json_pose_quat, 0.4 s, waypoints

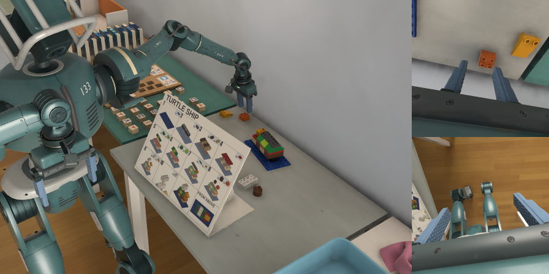R 330 -124 1112, 0 0 -100, 0 -100 0, 110. L 50 789 830, 4 15 -99, -99 17 -1, 45. Base. Camera 1105 -446 1795, -59 57 -57, 69 73 1
{"right": {"position": [0.330, -0.124, 1.112], "rotation": [0.001, -1.000, 0.000, 0.000], "gripper": 0.110}, "left": {"position": [0.050, 0.789, 0.830], "rotation": [0.064, -0.644, 0.761, 0.047], "gripper": 0.045}, "base": [0.000, 0.000, 0.000]}

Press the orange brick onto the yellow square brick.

{"left": {"position": [0.036, 0.799, 0.802], "rotation": [0.064, -0.643, 0.761, 0.050]}}
